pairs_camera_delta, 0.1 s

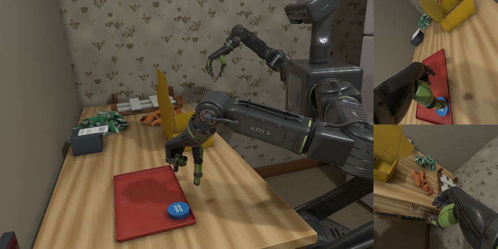R 146 -253 1444, -1 94 33, -100 -4 8, 26, tips 15 26 124, 21 68 126, 4 67 125, -12 68 122, -27 70 109. L -2 129 764, -5 97 25, 60 23 -77, 52, tips 15 -1 124, 15 -93 126, 6 -44 74, -10 -41 66, -22 -39 60. Base. Camera 456, -8 -94 -33

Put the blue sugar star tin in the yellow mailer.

R: position x=+0 y=+0 z=+0 grip=-1 index index_x=+0 index_y=+0 index_z=-1 middle middle_x=+0 middle_y=+0 middle_z=+0 ring ring_x=+0 ring_y=-1 ring_z=+0 little little_x=+0 little_y=+0 little_z=+0 | L: position x=-22 y=+27 z=-43 rotation rx=-0.2 ry=-2.2 rz=-1.3 grip=+1 thumb thumb_x=+0 thumb_y=+0 thumb_z=+0 index index_x=+0 index_y=+0 index_z=+0 middle middle_x=+0 middle_y=+0 middle_z=+0 little little_x=+0 little_y=+0 little_z=+0 | base forward=+0 left=+0 turn_left=+0.0
